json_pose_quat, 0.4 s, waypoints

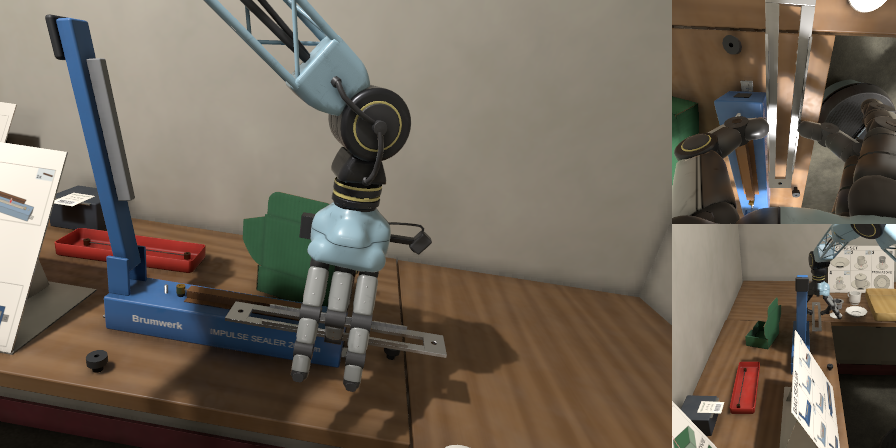R 678 -164 105, 0 1 -100, -95 -32 0, 35, tips 0 -31 158, 30 106 170, 0 28 160, -30 111 168. Camera 201 -344 437, 87 36 -34, 43 -90 12
{"arm": {"position": [0.678, -0.164, 0.105], "rotation": [0.003, -0.812, 0.583, 0.002], "gripper": 0.035, "thumb": [0.000, -0.031, 0.158], "index": [0.030, 0.106, 0.170], "middle": [0.000, 0.028, 0.160], "ring": [-0.030, 0.111, 0.168]}}

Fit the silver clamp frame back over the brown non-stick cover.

{"arm": {"position": [0.675, -0.074, 0.104], "rotation": [0.001, -0.813, 0.583, 0.005], "gripper": 0.021, "thumb": [0.000, -0.021, 0.154], "index": [0.030, 0.098, 0.174], "middle": [0.000, 0.013, 0.154], "ring": [-0.030, 0.107, 0.170]}}
